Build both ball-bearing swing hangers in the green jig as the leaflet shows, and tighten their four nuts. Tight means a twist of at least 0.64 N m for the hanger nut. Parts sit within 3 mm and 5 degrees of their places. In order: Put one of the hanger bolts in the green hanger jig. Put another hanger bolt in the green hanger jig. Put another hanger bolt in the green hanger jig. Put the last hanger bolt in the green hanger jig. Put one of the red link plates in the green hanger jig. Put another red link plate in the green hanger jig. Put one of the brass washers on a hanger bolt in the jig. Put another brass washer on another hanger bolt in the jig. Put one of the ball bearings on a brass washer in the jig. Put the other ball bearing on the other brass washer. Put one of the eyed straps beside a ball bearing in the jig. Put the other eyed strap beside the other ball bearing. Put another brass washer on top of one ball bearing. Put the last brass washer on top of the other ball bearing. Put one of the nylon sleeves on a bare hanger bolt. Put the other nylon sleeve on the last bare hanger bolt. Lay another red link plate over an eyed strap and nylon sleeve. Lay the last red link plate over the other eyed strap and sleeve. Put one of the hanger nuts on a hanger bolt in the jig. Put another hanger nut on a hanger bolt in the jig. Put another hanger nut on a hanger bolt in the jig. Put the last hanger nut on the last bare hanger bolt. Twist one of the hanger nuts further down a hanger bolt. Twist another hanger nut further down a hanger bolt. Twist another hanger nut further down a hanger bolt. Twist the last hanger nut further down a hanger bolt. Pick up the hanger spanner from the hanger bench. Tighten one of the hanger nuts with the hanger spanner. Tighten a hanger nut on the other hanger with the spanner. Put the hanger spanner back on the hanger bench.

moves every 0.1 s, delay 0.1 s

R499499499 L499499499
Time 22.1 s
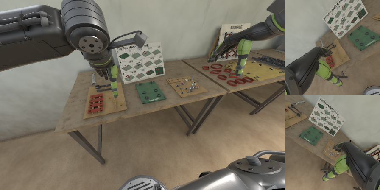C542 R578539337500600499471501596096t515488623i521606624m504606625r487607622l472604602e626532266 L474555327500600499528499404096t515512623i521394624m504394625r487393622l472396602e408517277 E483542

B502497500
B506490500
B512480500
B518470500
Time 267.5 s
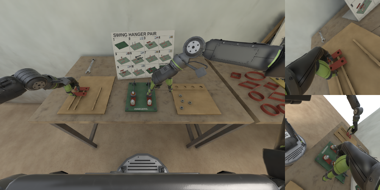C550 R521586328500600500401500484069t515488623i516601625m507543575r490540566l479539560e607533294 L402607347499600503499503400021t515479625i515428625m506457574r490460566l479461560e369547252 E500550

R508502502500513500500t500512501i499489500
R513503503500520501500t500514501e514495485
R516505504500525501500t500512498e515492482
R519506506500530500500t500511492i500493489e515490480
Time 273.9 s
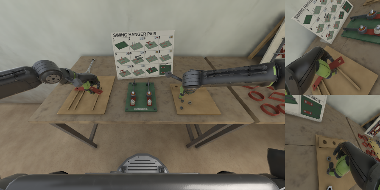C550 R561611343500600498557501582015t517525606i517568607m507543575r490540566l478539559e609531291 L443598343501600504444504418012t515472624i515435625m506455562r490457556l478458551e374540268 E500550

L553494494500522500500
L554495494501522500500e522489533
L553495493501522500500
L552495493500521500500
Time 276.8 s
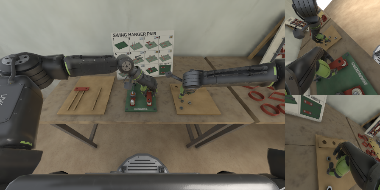C550 R560611343500600498557502582015t517525606i517568607m507543575r490540566l478539559e609531291 L511602335503600503400503500012t514473624i515435625m506455562r490457556l478458551e416543309 E500550

L500501499
L499502499e500500500
Le500500500
hold
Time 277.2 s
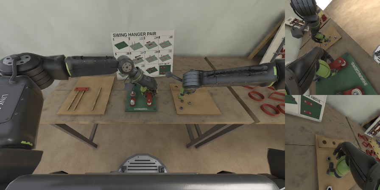C550 R560611343500600498557502582015t517525606i517568607m507543575r490540566l478539559e609531291 L511603335503600503400503500012t514473624i515435625m506455562r490457556l478458551e416543309 E500550

hold
L499501499
L499504499
L499505499
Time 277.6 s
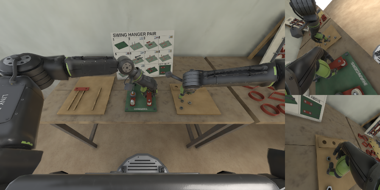C550 R560611343500600498557502582015t517525606i517568607m507543575r490540566l478539559e609531291 L511604335503600503400503500012t514473624i515435625m506455562r490457556l478458551e416544309 E500550

L500505499
hold
L499500499
hold
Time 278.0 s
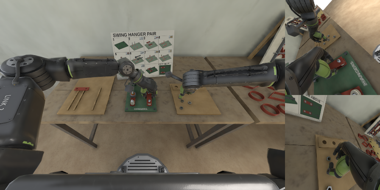C550 R560611343500600498557502582015t517525606i517568607m507543575r490540566l478539559e609531291 L511606335503600503400503500012t514473624i515435625m506455562r490457556l478458551e416544309 E500550

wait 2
Lt501490498i502509498
Lt500496499i500503499
Lt500501500i500499500
Lt500503500i500497500
Lt500505500i500496500
hold
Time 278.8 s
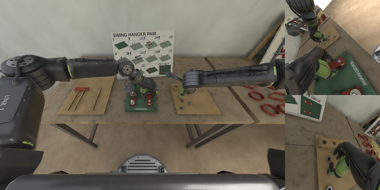C550 R560611343500600498557502582015t517525606i517568607m507543575r490540566l478539559e609531291 L511606335503600503400503500017t514475624i515432625m506455562r490457556l478458551e416544309 E500550

Lm500501502r500501502l500501501
Lt501501500i500499500m500501507r500502504l500501504
L500497499i500499500m500501508r500501503l501502506
L500486499m500501507r500501506e500491499
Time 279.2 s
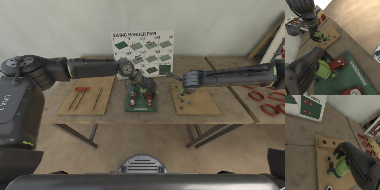C550 R560611343500600498557502582015t517525606i517568607m507543575r490540566l478539559e609531291 L511605335503600503400503500020t515478624i515429625m506456569r490459559l478460555e416544309 E500550

L497474499500499499500t500501500i500499500m500500502l500500502e497485497
L486474501500495499500t500501500m500500502l500500502
L474481504500490500500m500500502r500500502l500501502
L462489506499485500500r500500502l501501503
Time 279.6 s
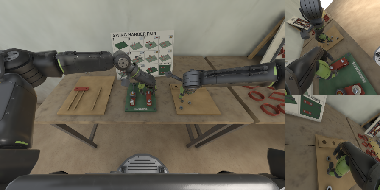C550 R560611343500600498557502582015t517525606i517568607m507543575r490540566l478539559e609531291 L504596337503600503401503489021t515479624i515428625m506457572r490459564l478461558e410538306 E500550

L455494508499482500500m500500502r500500502
L453497508500481500500m500500502e467492476
L454497508500481500500r500501501e469493475
L454498508500481500500e471495474
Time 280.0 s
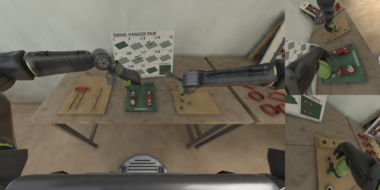C550 R560611343500600498557502582015t517525606i517568607m507543575r490540566l478539559e609531291 L486595340503600504406504465021t515479624i515428625m506457574r490459566l479461559e396535295 E500550

L453499508500481500500e472498473
L454500508500482500500e475501474
L455500508500482500500e478502475
L454501508500481500500e480503475
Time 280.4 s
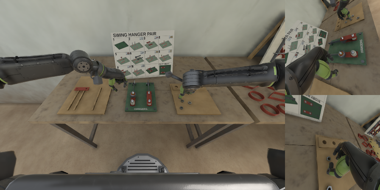C550 R560611343500600498557501582015t517525606i517568607m507543575r490540566l478539559e609531291 L463595345502600504422504437021t515479624i515428625m506457574r490460566l479461560e384535284 E500550

L454501508499481500500e483505477
L454502509499481500500e485505478
L454503509500481500500e487505479
L454504508500481500500
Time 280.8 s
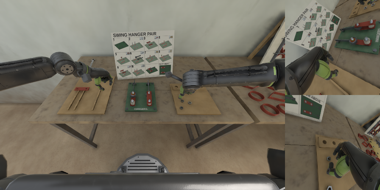C550 R560611343500600498557502582015t517525606i517568607m507543575r490540566l478539559e609531291 L445596349502600504441504420021t515479624i515428625m506457574r490460566l479461560e377537273 E500550

L454504508500481500500
L454504509500481501500
L454505509499481501500
L455506509499481500500
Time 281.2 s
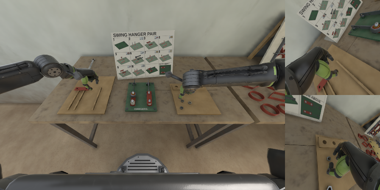C550 R561611343500600498557501582015t517525606i517568607m507543575r490540566l478539559e609531291 L425599353500600503466503406021t515479624i515428625m506457574r490460566l479461560e373541266 E500550

L455507509500481500500e496504491
L456508508500482500500e497503493
L459508507500483500500e498502495
L471511505500488501500
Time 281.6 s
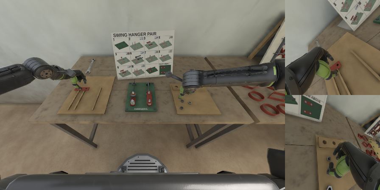C550 R561611343500600498557501582015t517525606i517568607m507543575r490540566l478539559e610531291 L404603358500600503496503400021t515479624i515428625m506457574r490460566l479461560e372543262 E500550

L485513503500494501500
L495509501
hold
hold
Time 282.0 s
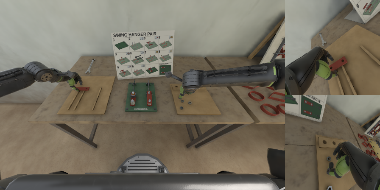C550 R561611343500600498557501582015t517525606i517568607m507543575r490540566l478539559e610531291 L401607358500600503499503400021t515479624i515428625m506457574r490460566l479461560e372544263 E500550

L501498498500499500500
hold
L501499499
hold
L503505500
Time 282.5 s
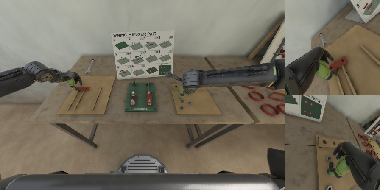C550 R561611343500600498557501582015t517525606i517568607m507543575r490540566l478539559e609531291 L401607358500600503499503400021t515479624i515428625m506457574r490460566l479461560e372544263 E500550

L505510500
L504511500
L502510499501500500500
L501506499
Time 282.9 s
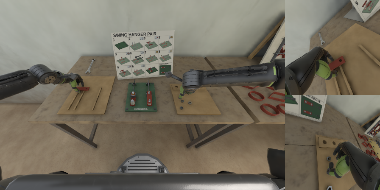C550 R561611343500600498557501582015t517525606i517568607m507543575r490540566l478539559e609531291 L402611359500600503499503400021t515479624i515428625m506457574r490460566l479461560e372545264 E500550

hold
Lt500496500i500504500
hold
Li500504500
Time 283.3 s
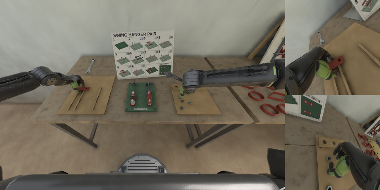C550 R561611343500600498557501582015t517525606i517568607m507543575r490540566l478539559e609531291 L402612359500600503499503400020t514479624i515429625m506457574r490460566l479461560e372545264 E500550

Lt501495500i500504500
Li500504500
Lt501500500i500504500
Li500505500
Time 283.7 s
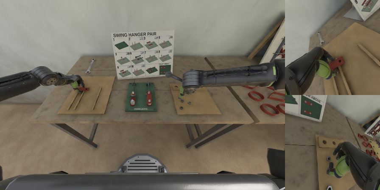C550 R561611343500600498557501582015t517525606i517568607m507543575r490540566l478539559e609531291 L402612359500600503499503400016t514476624i515433625m506457574r490460566l479461560e372545264 E500550

Li500505500
Li500505500
Lt501496500i501503499
Lt501490498i501508497m500499498r500499498l500499498
Lt502484497i502512496m500500497r500500497l500500497
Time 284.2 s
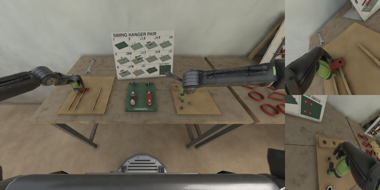C550 R560611343500600498557501582015t517525606i517568607m507543575r490540566l478539559e609531291 L402612359500600503499503400015t514477624i516437625m506457574r490460566l479461559e372545264 E500550

Lm500500497l501500497
Lt502484496i502512496m500500497r500500497l501500497
L500500499m500500497r500500497
L500498499m500500497l500500498
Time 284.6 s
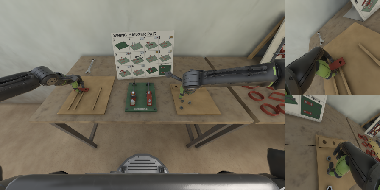C550 R561611343500600498557501582015t517525606i517568607m507543575r490540566l478539559e609531291 L402612359500600503499503400013t515476624i516438625m506456570r490460562l479461556e372545264 E500550

L500494499i502513496m500500497r500500497l500500498
L501489499
L501488499t501486497m500500497r500499497l500499498
L501492499
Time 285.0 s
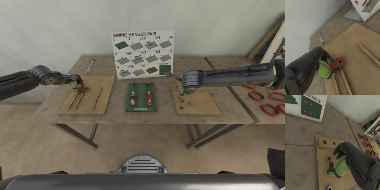C550 R561611343500600498557501582015t517525606i517568607m507543575r490540566l478539559e610531291 L402610358500600503500503400013t515475624i516437625m507456567r491460559l479461554e372544263 E500550

Lm500500497l500499498
Lr499499498
hold
Lm500499499l500499499
hold
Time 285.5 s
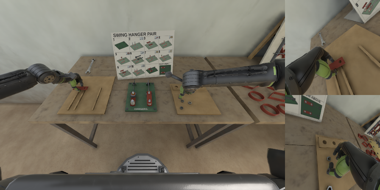C550 R561611343500600498557501582015t517525606i517568607m507543575r490540566l478539559e610531291 L402609358500600503500503400013t515475624i516437625m507455563r490459556l478459551e372544263 E500550

L502498499m500499499r500498499
hold
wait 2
L509491497500504500500
L519485494500509500500
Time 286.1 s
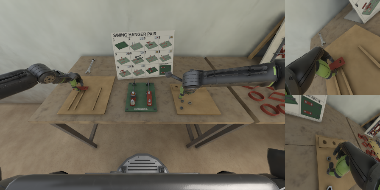C550 R561611343500600498557501582015t517525606i517568607m507543575r490540566l478539559e610531291 L403608358500600503499503400014t515475624i516437625m507455563r490457556l478458551e372544263 E500550

L531484491500516501500
L542486488500522501500e502492503
L548487487501524500500
L549488487501525500500
